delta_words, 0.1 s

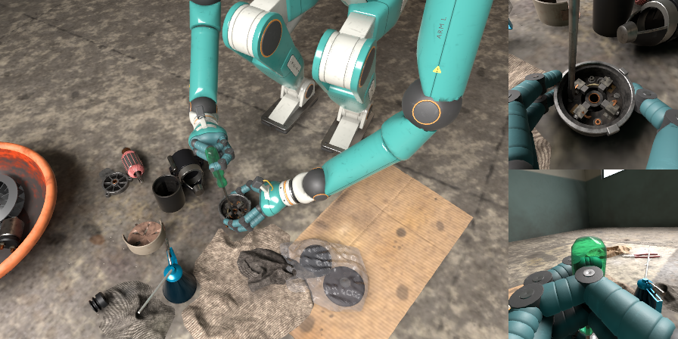R -109 632 513, 20 -16 -97, -98 4 -21, 0, tips 0 0 131, 12 -33 55, -12 -32 54. L -83 820 537, -86 50 6, 8 1 100, 71, tips 0 46 145, 12 -42 147, -12 -42 146. Camera 846, -3 78 63, 100 4 0

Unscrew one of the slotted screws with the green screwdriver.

R right 8 down 2 near 7 tipaway 3 ccw 1 tipleft 3t500519485i500525467m500539471 L right 0 tipaway 0 close 15t500466493i500529494m500529495
